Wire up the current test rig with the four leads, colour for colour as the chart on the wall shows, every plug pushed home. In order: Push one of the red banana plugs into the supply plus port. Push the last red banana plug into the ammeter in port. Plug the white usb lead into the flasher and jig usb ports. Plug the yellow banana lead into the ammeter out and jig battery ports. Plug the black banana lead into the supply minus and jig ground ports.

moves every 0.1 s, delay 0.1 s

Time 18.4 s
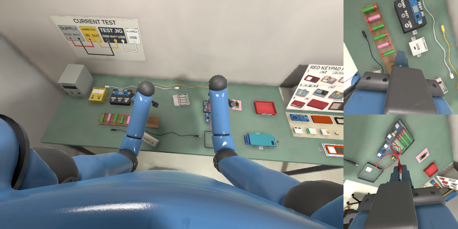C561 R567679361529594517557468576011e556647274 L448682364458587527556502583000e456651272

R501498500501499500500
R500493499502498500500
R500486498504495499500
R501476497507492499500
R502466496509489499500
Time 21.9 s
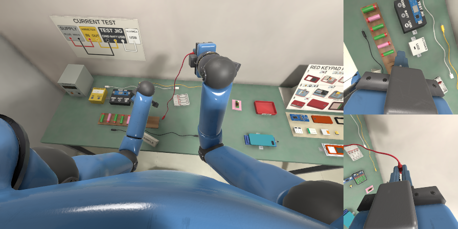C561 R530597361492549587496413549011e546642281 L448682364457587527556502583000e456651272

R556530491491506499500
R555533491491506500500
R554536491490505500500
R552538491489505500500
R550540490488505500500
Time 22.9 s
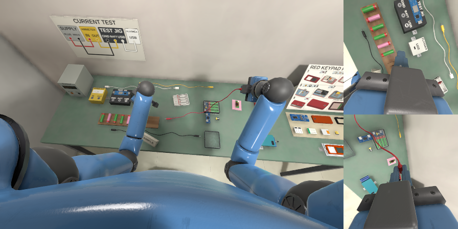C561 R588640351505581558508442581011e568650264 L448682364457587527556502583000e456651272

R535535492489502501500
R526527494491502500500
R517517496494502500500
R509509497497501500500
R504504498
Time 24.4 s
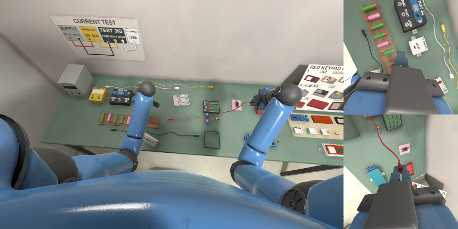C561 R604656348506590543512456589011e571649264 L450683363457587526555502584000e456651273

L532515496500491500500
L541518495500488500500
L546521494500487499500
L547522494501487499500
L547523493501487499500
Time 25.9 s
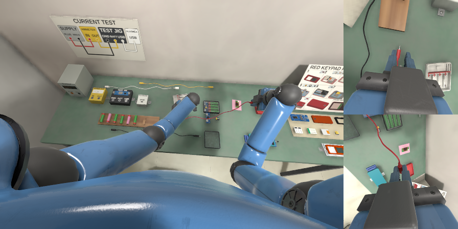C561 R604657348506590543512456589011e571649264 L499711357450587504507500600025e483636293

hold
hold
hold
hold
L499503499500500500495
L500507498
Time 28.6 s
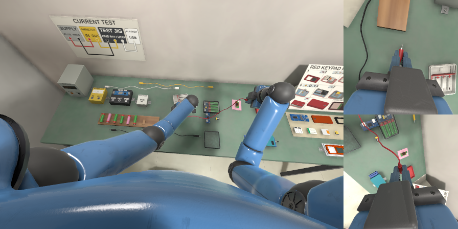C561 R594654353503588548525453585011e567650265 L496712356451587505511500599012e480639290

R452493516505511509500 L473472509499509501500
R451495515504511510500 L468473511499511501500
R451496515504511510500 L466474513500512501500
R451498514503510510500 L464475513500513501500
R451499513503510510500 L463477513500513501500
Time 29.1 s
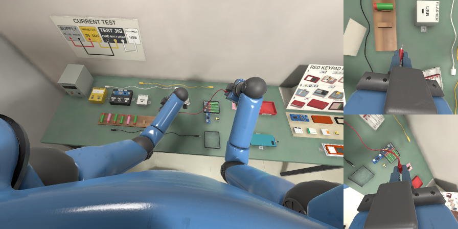C561 R567651361499584554551454573011e560650265 L480697362453587514530501595011e469646283

R450499512503510510500 L462478513500513501500
R450499512502510509500 L461479514500514500500
R450500512502510509500 L461480514500514500500
R450500511503510510500 L461481513499514501500
R451500511503509510500 L460481513500514501500
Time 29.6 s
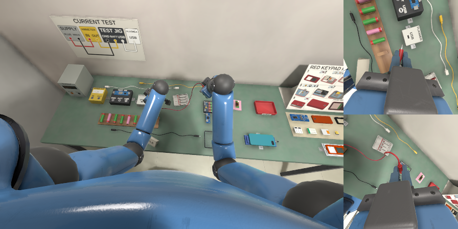C561 R542651367496581558570461560011e554649268 L461686369457587525552501585011e461648279

R451501511502509510500 L461482513500514501500
R451502511502510510500 L462482513500514501500
R451503511502510509500 L464483513500514500500
R452505510502510509500 L466485511500514500500
R457505508502509509500 L471488510500513501500
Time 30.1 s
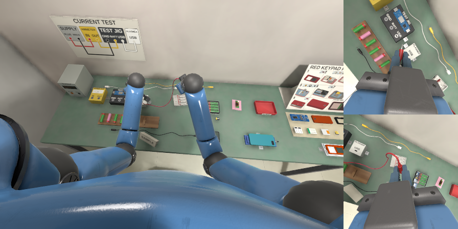C561 R511653374493577563587474542011e542646273 L437675376466587536575502566011e452649279

R465504506502507507500 L477490508500510501500
R476503504501505505500 L485493505500507500500
R486502503501503503500 L491496502500505500500
hold
R499500500500500501500 L500500500
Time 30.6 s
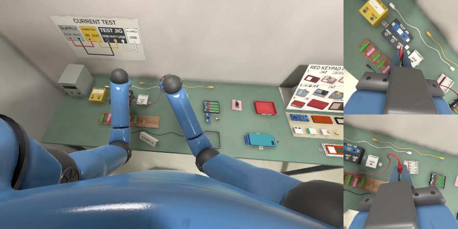C561 R497655376492575566593482532011e537644274 L428672379472587541584502554011e449648281

hold
hold
hold
hold
B502506503
B505516508
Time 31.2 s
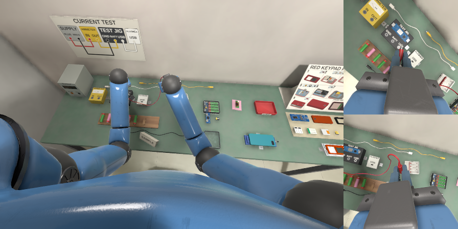C561 R496655376491575566593483532011e536644275 L427672380471587541584502554011e448648281

B508527513
B511537518
L493503502 B514547523
B515554527
B516558529
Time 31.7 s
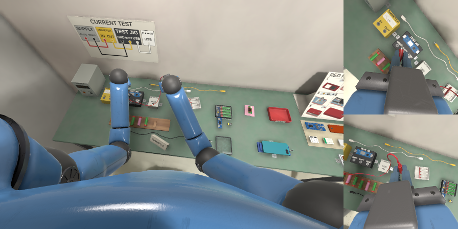C561 R496655376491575566593483532011e536644275 L427671380471587541584503554011e447649281

B516559529
B517559529
B516558529
B515555528
B513549525
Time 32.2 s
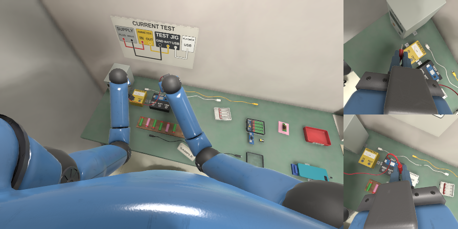C561 R496655376492575565593483532011e534644276 L427672379472587541584502554011e445648281

B512541521
B510532516
B507521511
B503510505
hold
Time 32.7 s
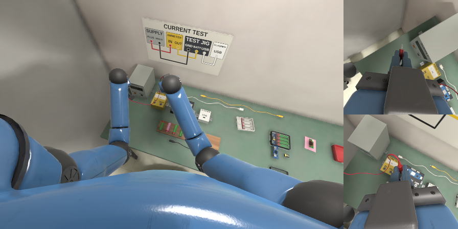C562 R497655376492575565593482532011e539644274 L428672379472587541584502554011e450648280

hold
hold
hold
hold
L498501501
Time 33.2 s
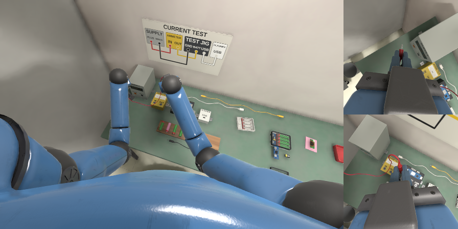C561 R496655376491575566593483532011e536644275 L427671380471587541584502554011e448649281

hold
hold
hold
hold
hold
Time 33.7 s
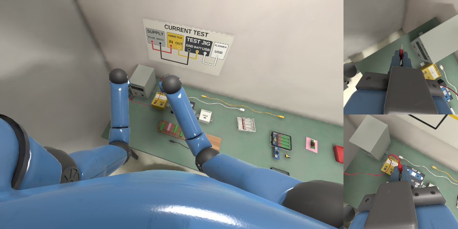C561 R496655376491575566593483532011e537644275 L427671380471587541584502554011e448648281

hold
hold
R500502500 L500502500
R501508499e500509500 L500508499e500509500
R501516499e500518500 L501516499e500518500
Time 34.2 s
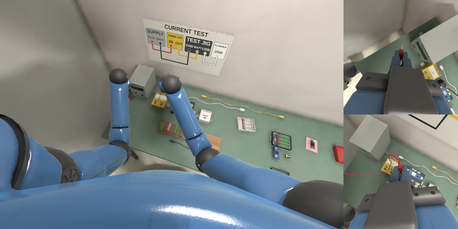C561 R496655376492575566593483532011e537645274 L427672380472587541584502554011e449650280

R500522500e500522500 L500522500e500522500
R499526501e501522499 L500526501e500521499
R499524500e501521499 L500524500e500521499
R500520500e500520500 L500520500e500520500
R500518499e500519500 L500518500e500520500
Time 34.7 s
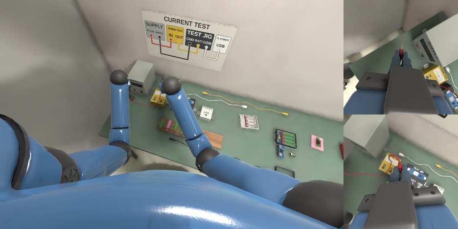C562 R496657376492575565593483532011e537645274 L427673379471587541584502554011e449650280

R500518499e500520500 L500518499e500520500
R500517500e500520501 L500517499e500520501
R500512500e499518502 L500512500e500518502
hold
R500500500
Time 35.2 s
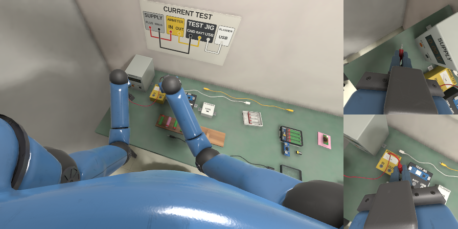C561 R496655376491575566593483532011e537644274 L427671379471587541584502554011e449648281

hold
hold
hold
R496503501500501501500 L499501501500502500500
R491505502500502502500 L498502502500504500500
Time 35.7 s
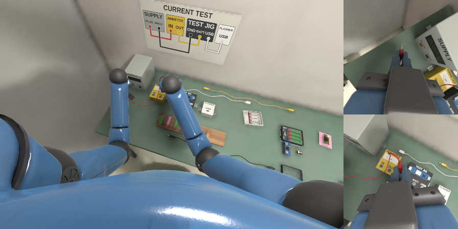C561 R496655376491575566593483531011e537644275 L427671380472587541584502553011e449648281

R483508503501504504500 L497504503500508499500
R476513504501506505500 L496505504500511499500
R470517504501508506500 L495506505501514499500
R466521505502508508500 L495506506501517499500
R469525505502507507500 L495507505501516499500
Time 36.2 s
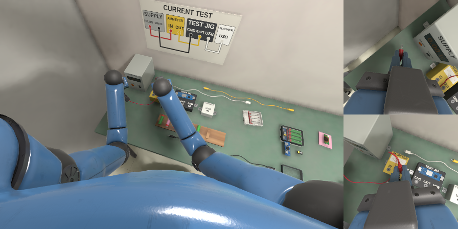C561 R485661378492574567597490522011e532642276 L425674382480587545592501538011e447649280

R475526504501506506500 L495506505501514500500
R483524502501504505500 L497505504500512500500
R489521501501503503500 L499503503500509500500
R496515500 L500502501500505500500
R499508500
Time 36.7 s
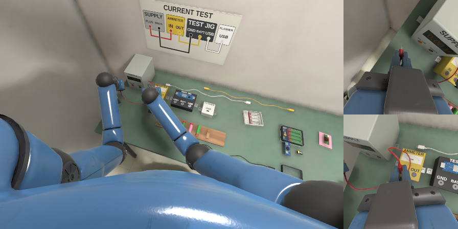C561 R473676380492571570599500511011e527640277 L423677384493587550599500513011e444648280

R500504500
hold
L500500500
hold
L500500500500501500500
L502500500500503500500
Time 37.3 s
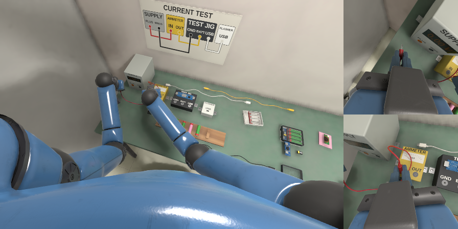C561 R472677380492571570599500512011e527640277 L423677384494587550599500512011e444648280

L503501500500505500500
L506502500500508500500
L510503500500512499500
L512504500500516499500
L512505501500517500500
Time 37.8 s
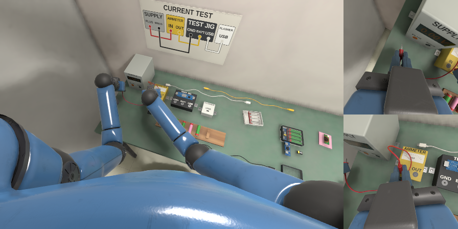C561 R472677380492571570599500512011e527640277 L428679384504587550600500492011e443648280

L511508502500516500500
L510509503500513500500
L509511506500509500500
L507513509500505500500
L505512509
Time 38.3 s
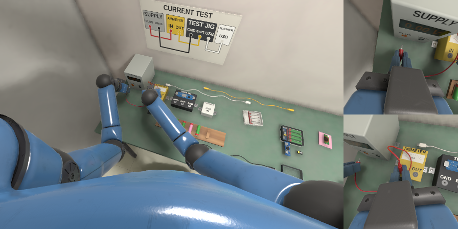C561 R473677380492571570599500512011e527640277 L433685387515587547596500471011e443647283

L503508509
L502504507
L502501504
hold
hold
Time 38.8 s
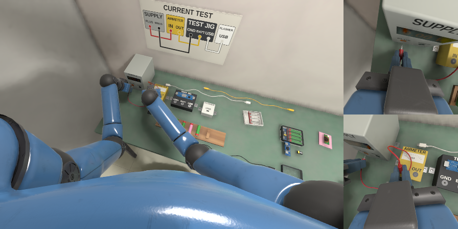C561 R472677380492571570599500512011e527640277 L434687391515587548596500471011e443646285

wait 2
L500499502500501500500
L501499504499502501500
L501499504
L502499504
L502499505
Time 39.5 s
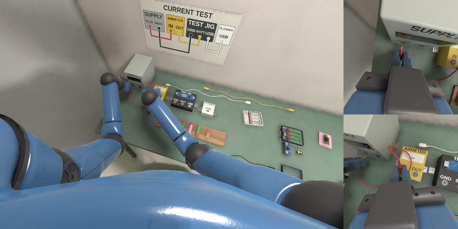C561 R472677380492571570599500512011e527640277 L434687392515587546595500469011e442645287

L502499505
L502499506
L503499508501500499500
L503498511503500499500
L504498512
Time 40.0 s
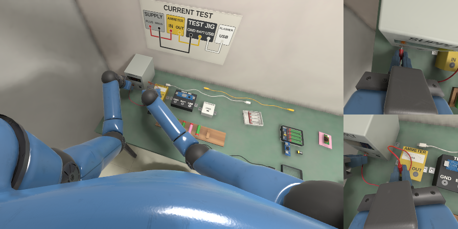C561 R473677380492571570599500512011e527640277 L435687395515587546595500469011e442644291

L505497515504500500500
L506496517506500499500
R501501502 L505496515
L504496513
L502497508502500500500
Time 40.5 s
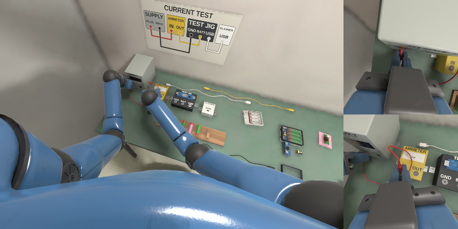C561 R473676381492571570599500512011e527640278 L436687398515587548595500469011e443643293

L500499504500500500500
L500500501500500500500
L499500498499500500500
hold
hold
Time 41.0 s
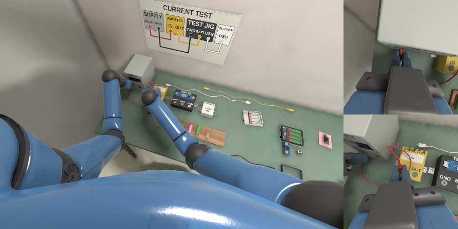C562 R473677380492571570599500512011e527640276 L435687396515588546595500469011e442644291

hold
hold
L500501498500500500513
hold
hold
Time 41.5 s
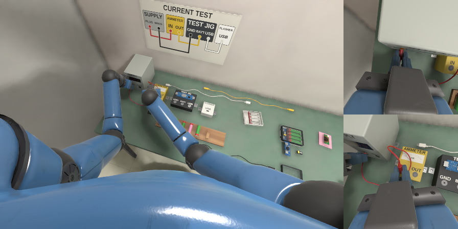C561 R473677380492571570599500512011e527640276 L435687396515587547595500469011e442644291

hold
hold
L499499499
hold
R500499499499501501500 L500497499
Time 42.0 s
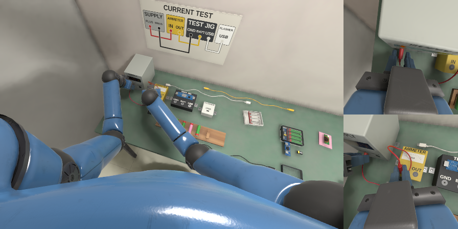C561 R473677380492571570599500512011e527640277 L435687396515587546595500469024e442644291

R500498498498503502500 L499493497
R499497496496505503500 L497488493
R498495494494508504500 L496483491
R497494492493511506500 L495480490
R497494491492512507500 L494480491
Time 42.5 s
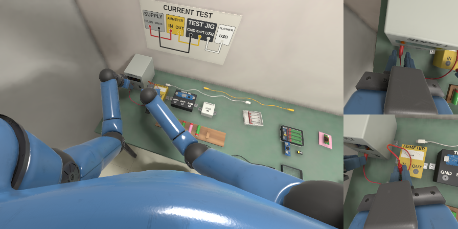C561 R472675378495576565600506501011e525638278 L434681393515587546595500469024e442645288

R497495489491513507500 L493482493
R496496488490514507500 L492485495
R495498487490514508500 L490488496
R495498487491514508500 L490490498
R495499486491513507500 L490491499
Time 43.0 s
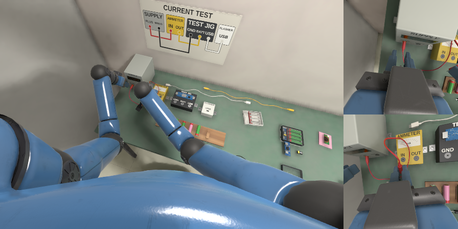C561 R470673371498586551595518473011e521635281 L429673389515587546595500469024e440644288

R495500485490513507500 L490493500500500499500
R494501484490514508500 L489494501
R493501484490514508500 L489495501
R493502484490513508500 L490496501
R493502484490513508500 L490496502
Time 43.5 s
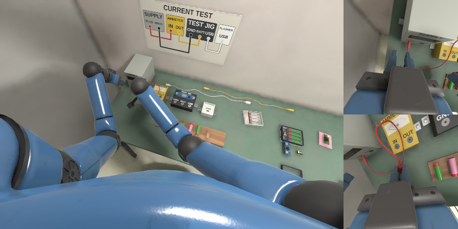C561 R467674364497593536582523448011e520633282 L424669389516587546595499469024e438643290

R493502484491514507500 L490496502
R492503484491514507500 L489496502501500500500
R492504483490513508500 L489497502
R491504483490513508500 L490497503
R491506483490514507500 L491497504
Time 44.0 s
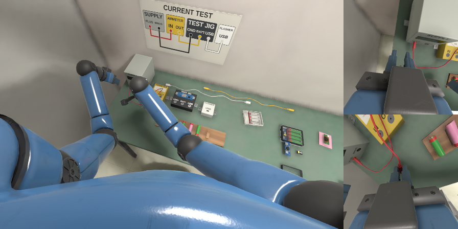C561 R462676354490598518560521422011e520632283 L418668391516587547595499469024e434641292

R490508483490514507500 L491497504
R489509483491514507500 L491497504
R488511482491514507500 L492497504
R488514481491514507500 L492497505
R488516482491513507500 L492498506499499500500
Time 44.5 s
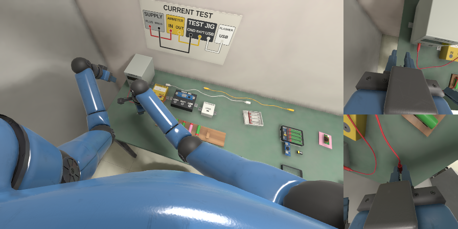C561 R456681344480598504533511406011e520634281 L413666393516587547595499469024e432639295

R489520485492512507500 L491497507499499501500
R491523487493510505500 L491497507
R494523491495507503500 L493498506
R496520495497504502500 L495498505
R498514497499502501500 L497499504
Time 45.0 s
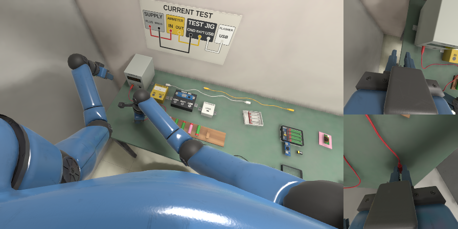C561 R452692337472596496515501401011e521636279 L408665396515587546595499470024e429636299

R500507499500501501500 L498499502
R500503500 L499499501500500501500
L500499500
hold
hold
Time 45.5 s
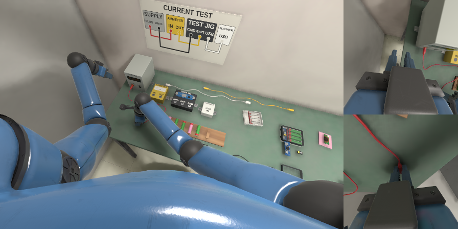C561 R451696336470595496513500401011e521636279 L407665398514588546595500470024e429635300

R500500500500500500513
hold
hold
hold
hold
hold
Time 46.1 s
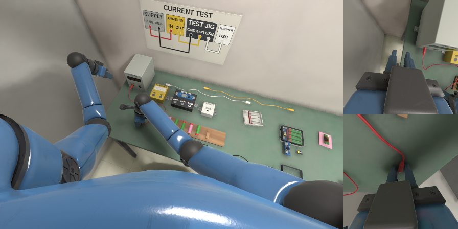C561 R451696336470595496513500401024e522636279 L407665398514588546595500470024e429635300

hold
hold
hold
R501496500
R501492500500500501500
R500491500499500507500
